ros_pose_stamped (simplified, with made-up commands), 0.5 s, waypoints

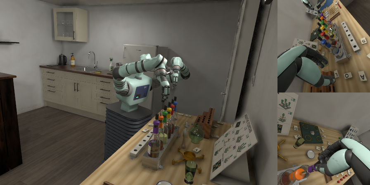R 628 -428 1185, 0 1 -100, 81 -59 -1, 10, tips 12 29 104, 18 51 105, 4 52 105. L 413 59 1159, 0 0 -100, -62 78 0, 32, tips 13 -17 105, 18 -62 105, 3 -62 106. Base. Camera 1115 -1240 1448, -61 75 -25, 76 65 6
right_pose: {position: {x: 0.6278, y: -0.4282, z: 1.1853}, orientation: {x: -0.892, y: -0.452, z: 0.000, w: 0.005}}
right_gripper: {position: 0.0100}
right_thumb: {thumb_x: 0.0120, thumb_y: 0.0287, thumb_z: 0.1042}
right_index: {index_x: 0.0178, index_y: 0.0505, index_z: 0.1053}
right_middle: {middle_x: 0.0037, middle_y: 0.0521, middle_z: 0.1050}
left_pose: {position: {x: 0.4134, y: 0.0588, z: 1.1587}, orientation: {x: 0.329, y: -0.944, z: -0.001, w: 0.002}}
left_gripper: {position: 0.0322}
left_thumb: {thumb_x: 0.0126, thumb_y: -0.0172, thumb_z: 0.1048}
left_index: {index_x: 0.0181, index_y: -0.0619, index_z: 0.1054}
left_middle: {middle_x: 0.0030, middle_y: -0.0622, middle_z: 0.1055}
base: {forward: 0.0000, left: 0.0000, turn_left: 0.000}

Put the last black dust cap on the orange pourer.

right_pose: {position: {x: 0.6250, y: -0.4262, z: 1.1868}, orientation: {x: -0.892, y: -0.452, z: -0.001, w: 0.004}}
right_gripper: {position: 0.0000}
right_thumb: {thumb_x: 0.0124, thumb_y: 0.0356, thumb_z: 0.1021}
right_index: {index_x: 0.0174, index_y: 0.0459, index_z: 0.1037}
right_middle: {middle_x: 0.0040, middle_y: 0.0490, middle_z: 0.1038}
left_pose: {position: {x: 0.4109, y: 0.0603, z: 1.1594}, orientation: {x: 0.329, y: -0.944, z: 0.001, w: 0.001}}
left_thumb: {thumb_x: 0.0124, thumb_y: -0.0175, thumb_z: 0.1048}
base: {forward: -0.0016, left: 0.0005, turn_left: 0.000}
